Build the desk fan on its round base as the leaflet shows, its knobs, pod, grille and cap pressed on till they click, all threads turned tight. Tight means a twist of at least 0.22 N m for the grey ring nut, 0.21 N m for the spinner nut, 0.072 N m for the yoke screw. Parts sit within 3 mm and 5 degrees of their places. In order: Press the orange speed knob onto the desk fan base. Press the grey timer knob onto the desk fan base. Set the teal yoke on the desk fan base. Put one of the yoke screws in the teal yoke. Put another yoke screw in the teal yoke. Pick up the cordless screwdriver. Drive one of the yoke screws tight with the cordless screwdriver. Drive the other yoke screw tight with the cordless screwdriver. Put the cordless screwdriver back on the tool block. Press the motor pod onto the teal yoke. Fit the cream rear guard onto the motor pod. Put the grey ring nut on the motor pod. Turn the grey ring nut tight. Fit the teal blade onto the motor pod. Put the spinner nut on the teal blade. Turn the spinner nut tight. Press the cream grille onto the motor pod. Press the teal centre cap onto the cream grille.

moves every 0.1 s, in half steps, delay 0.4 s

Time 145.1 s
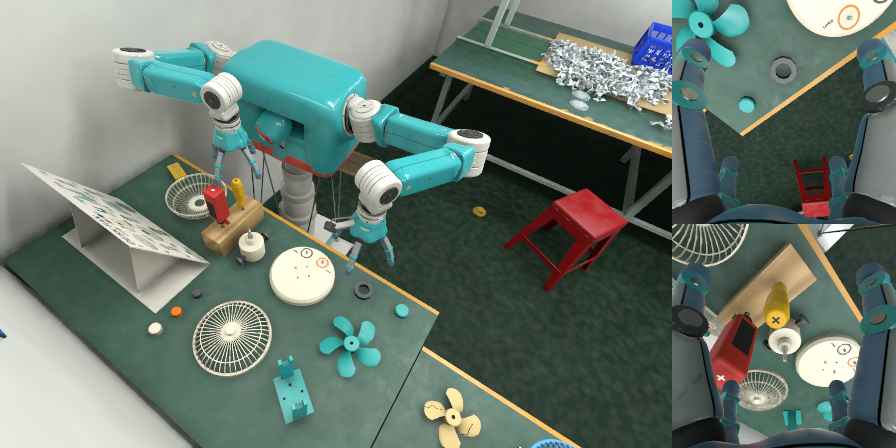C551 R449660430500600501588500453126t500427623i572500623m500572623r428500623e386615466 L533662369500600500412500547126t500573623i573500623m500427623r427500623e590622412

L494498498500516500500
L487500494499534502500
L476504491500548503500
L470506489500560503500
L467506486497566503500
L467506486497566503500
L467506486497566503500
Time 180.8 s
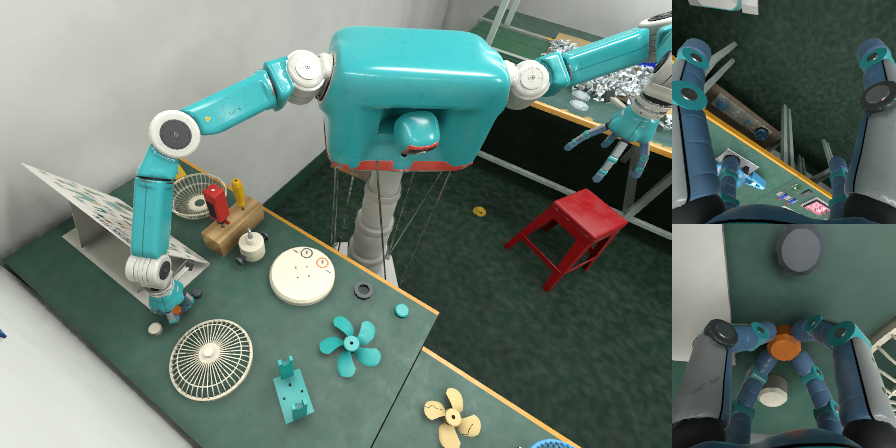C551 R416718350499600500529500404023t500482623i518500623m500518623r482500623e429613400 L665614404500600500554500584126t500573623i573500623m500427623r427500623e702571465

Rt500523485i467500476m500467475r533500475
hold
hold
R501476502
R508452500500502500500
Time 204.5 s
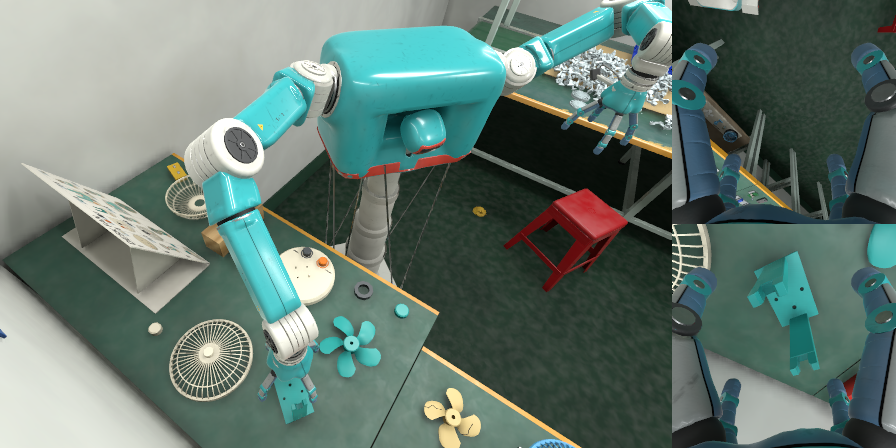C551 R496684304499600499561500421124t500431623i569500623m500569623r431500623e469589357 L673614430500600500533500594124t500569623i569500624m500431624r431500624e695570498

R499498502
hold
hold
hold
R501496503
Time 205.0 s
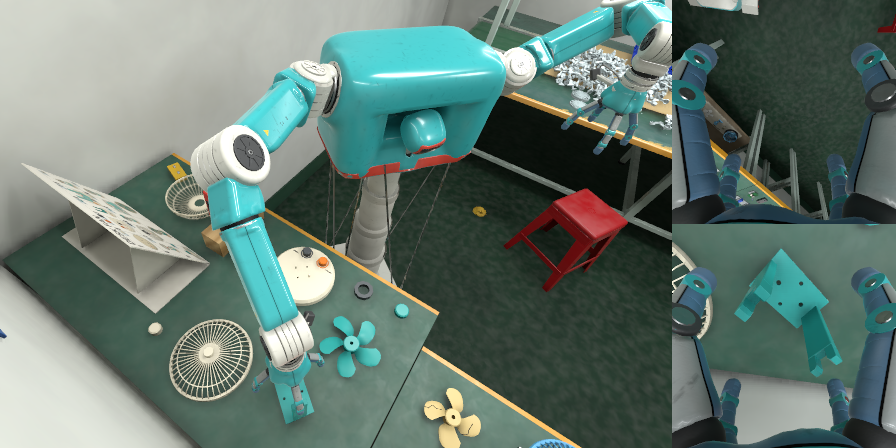C551 R495686303500600500538500408124t500431623i569500623m500569623r431500623e470590356 L673614430500600500533500594124t500569623i569500624m500431624r431500624e695570498

hold
R501496503
hold
hold
R504512493
R510528487499502497500
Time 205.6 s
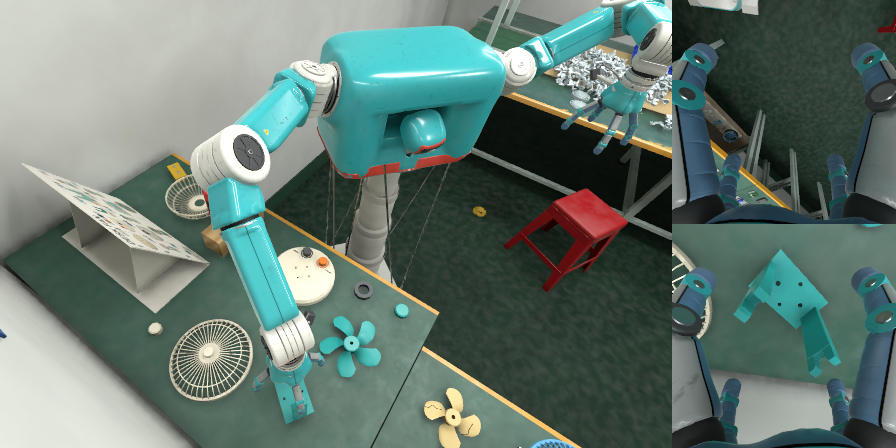C551 R496686303500600500539500408124t500431623i569500623m500569623r431500623e470590356 L674614430500600500533500594124t500569623i569500624m500431624r431500624e695570498

R508542491
R501544498500500500500
R499536502
R499526502
R499512502
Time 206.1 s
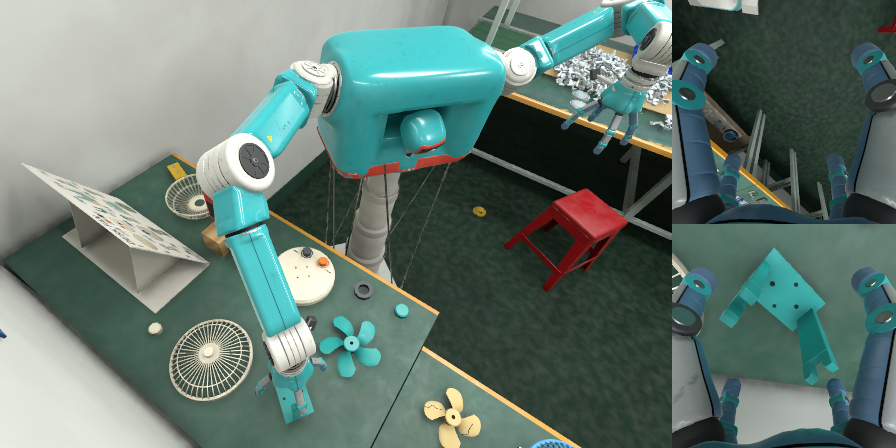C551 R497692301501600500538500407124t500431623i569500623m500569623r431500623e472595355 L674614430500600500533500594124t500569623i569500624m500431624r431500624e695570498

hold
hold
Rt500506500i496500500m500495500r505500500
R500498500t500513500i488500500m500487500r512500500
Rt500512500i488500500r512500500
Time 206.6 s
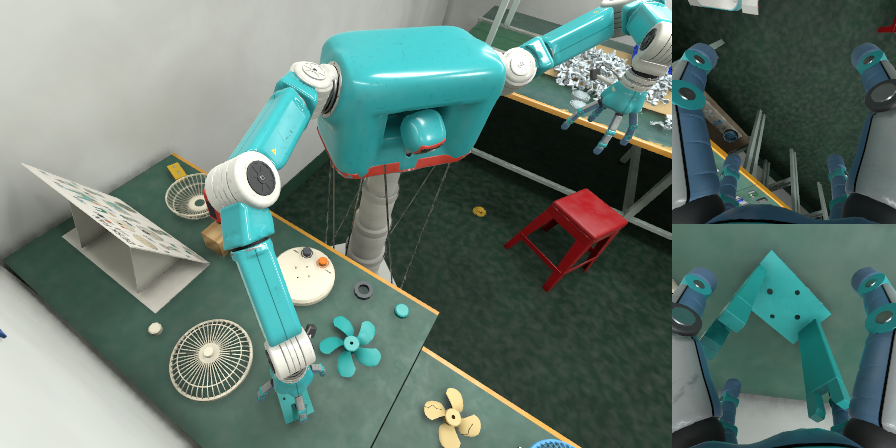C551 R497698302500600500538500407124t500431623i569500623m500569623r431500623e474600354 L673614430500600500533500594124t500569623i569500624m500431624r431500624e695570498

Rt500508500i489500500m500488500r512500500
Rt500505500i488500500m500488500r512500500
Rt500492500i488500500m500501500r512500500
Ri488500500m500501500r511500500
Rt500505501m500488501r509500500
Rt500526500i473500495m500464496r527500495
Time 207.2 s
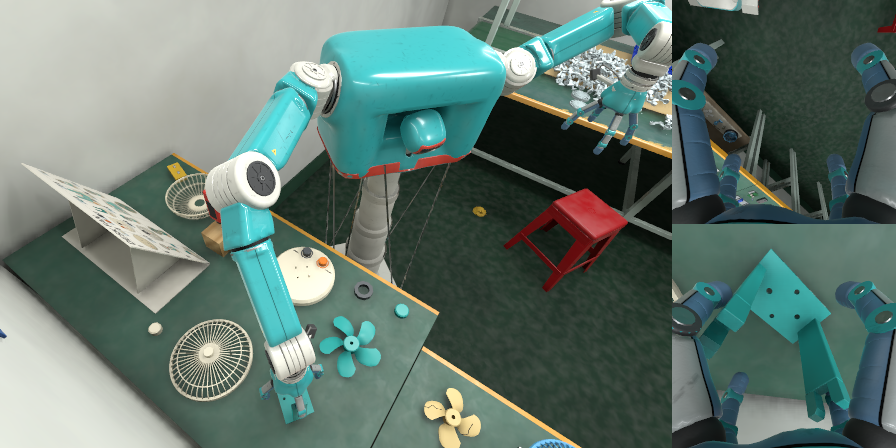C551 R497698301500600500538500407101t500443623i554500623m500557623r447500623e474601354 L674614430500600500533500594124t500569623i569500624m500431624r431500624e695570498

Rt500543493i456500481m500444482r544500481
Rt500544491i456500478m500442477r543500478
Rt500544489i470500481m500438472r530500481
Rt500544489i493500499m500440475r508500499
Rt500538492i504500506m500445481r497500506
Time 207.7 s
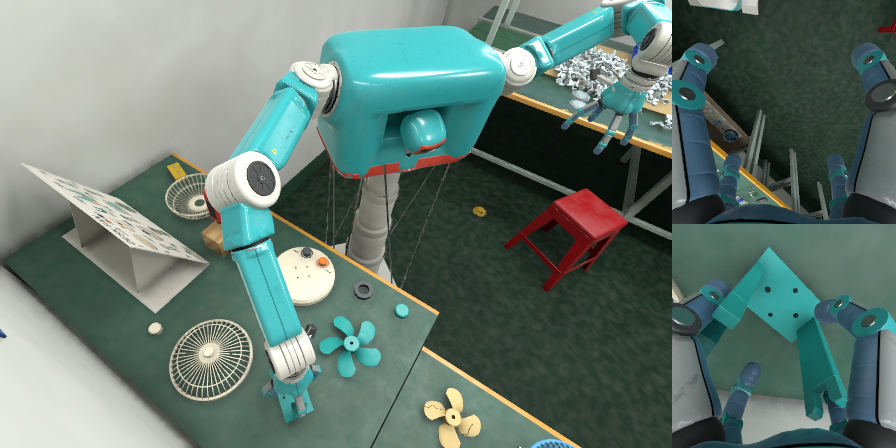C551 R497698301500600500538500407098t500443624i524500619m500554623r476500619e474600354 L674614430500600500533500594124t500569623i569500624m500431624r431500624e695570498

Rt500532496i509500508m500452487r491500508
Rt500526498i512500507m500458492r488500507
Rt500521499i514500506m500464494r486500506
R501492503t500517500i515500505m500470497r485500505
R501474503t500516500m500471497
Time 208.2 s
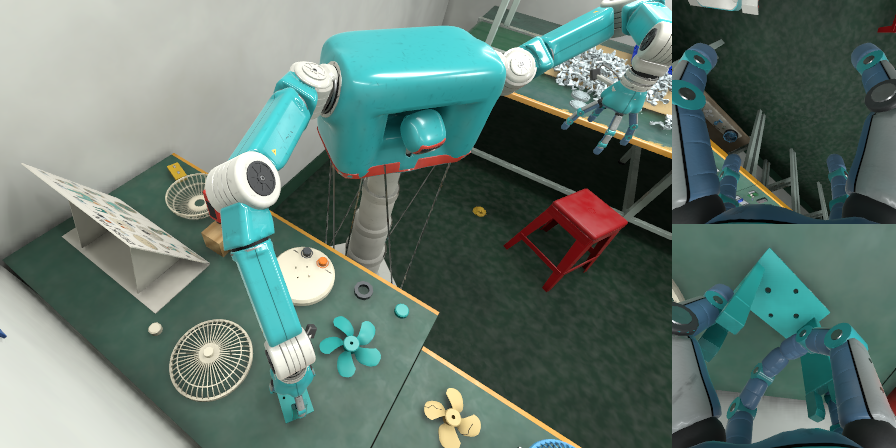C551 R497699301500600500538500407097t500445622i508500614m500555623r493500613e474601354 L673614430500600500533500594124t500569623i569500624m500431624r431500624e695570498

R502452504t500519500i503500500m500467496r497500500
R521434516500498500500t500525498i492500496m500458491r508500496e494442506
R546426533t500530497i485500493m500453488r515500493e495434509
R569432549501496498500t500532496i486500493m500451486r514500493e497442510
R586448563503496499500t500531497i493500497m500453488r507500497e510454506
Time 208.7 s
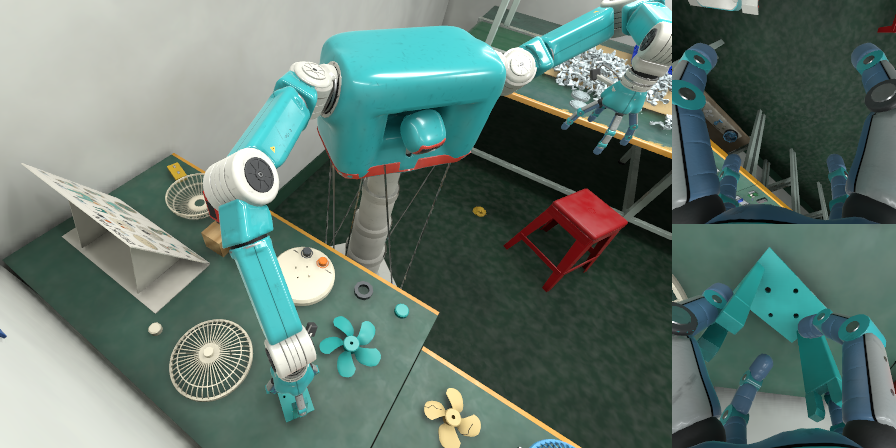C551 R497694302500600500538500407098t500444622i525500621m500555623r476500620e472597355 L674614430500600500533500594124t500569623i569500624m500431624r431500624e695570498

R595458568503496499500t500529498i501500502m500456490r499500502e527458502
R596462569503496499500t500526498i507500504m500459492r493500504e537458500
R596460569501496498500t500524499i509500505m500462494r491500505
R595460571500496500500t500521499i508500503m500465494r492500503
R594460570500494500500t500521500i506500502m500466495r494500502
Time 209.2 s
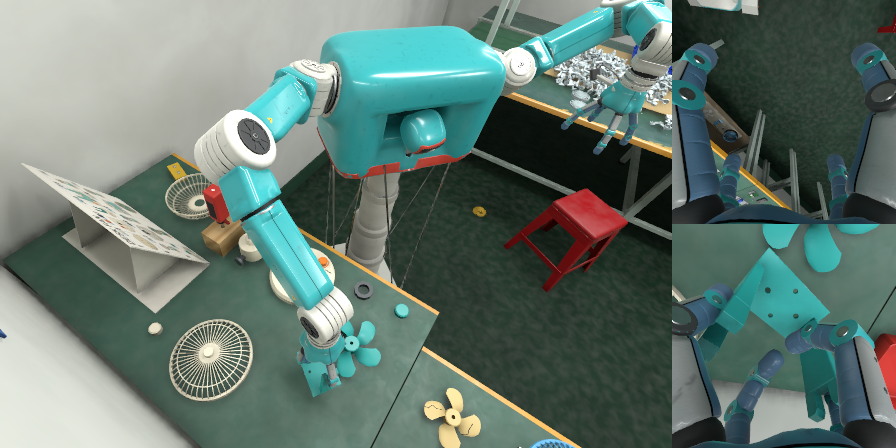C551 R516678315501600501541501409098t500444622i511500614m500555623r490500614e475582356 L673614430500600500533500594124t500569623i569500624m500431624r431500624e695571498

R594460570i503500501r497500501e560464504
R595460568500496500500t500523499i499500499m500463494r501500499e569462508
R597460567497496501500t500526498i494500497m500460492r506500497
R594460565497496501500t500527498i493500497m500458491r507500497
R587464561500496500500
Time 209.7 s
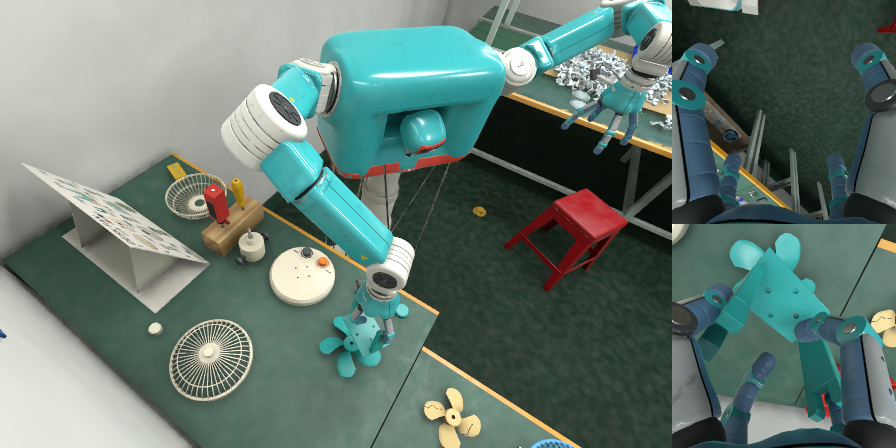C551 R542668334501600501545501411098t500444622i521500619m500555623r480500619e488571357 L673614430500600500533500594124t500569623i569500624m500431624r431500624e695570498

R571470550500496500500i498500500r501500500e557484514
R553478537t500526498i502500501m500460492r498500501e546488512
R527488520t500524499i504500502m500462493r496500502e524494507
R508494507501500498500t500523499i505500502m500463494r496500502
Rm500464494r496500501
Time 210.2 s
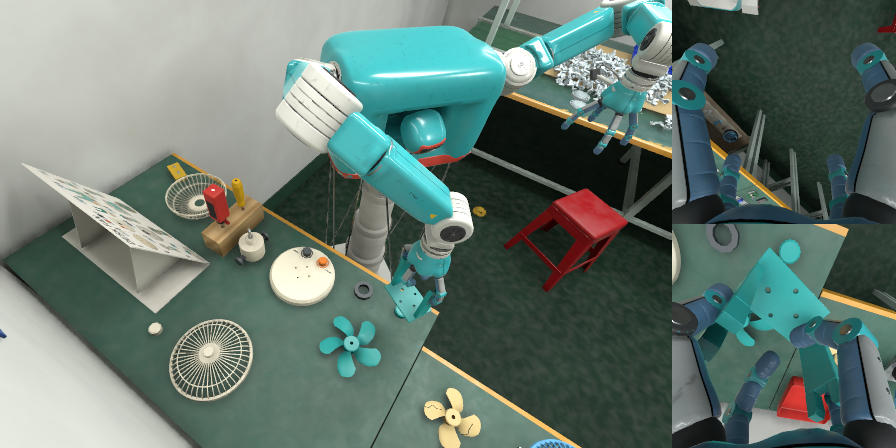C551 R566659350500600500548500412098t500444622i515500617m500555623r486500616e507565360 L674614430500600500533500594124t500569623i569500624m500431624r431500624e695570498

hold
Ri500500499r499500500
Rt500525499i498500499m500462493r502500499 B500500495
Rt500526498i496500498m500459492r505500498 B500500486
Rt500527498i495500498m500458491r505500498 B499500475
